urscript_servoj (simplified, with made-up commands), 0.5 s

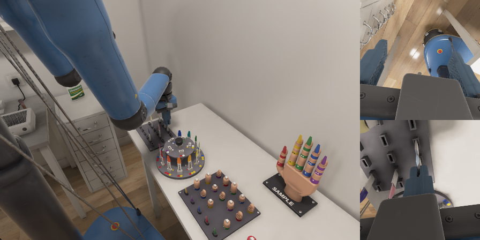R joints -33 13 78 0 -91 -41, 442 23 75, 0 0 -100, 96 -27 0, 2. L joints 30 11 98 0 -109 -25, 444 425 173, 0 0 -100, 9 -100 0, 94. Torso joints 814. Base. Camera -40 -596 634, 55 60 -58, 71 -70 -5
right: servoj([-0.5829, 0.2220, 1.3583, -0.0002, -1.5839, -0.7188])
right: rq_move(249)
left: servoj([0.5217, 0.1955, 1.7032, -0.0019, -1.8976, -0.4361])
left: rq_move(1)
set_torso([0.814])
set_base([0.000, 0.000, 0.0000])

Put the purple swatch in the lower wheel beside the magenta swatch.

right: servoj([-0.5617, 0.0607, 1.6110, 0.0006, -1.6725, -0.3184])
right: rq_move(255)
left: servoj([0.5215, 0.1936, 1.7073, -0.0020, -1.8989, -0.4360])
left: rq_move(0)
set_base([0.000, 0.000, -0.0002])
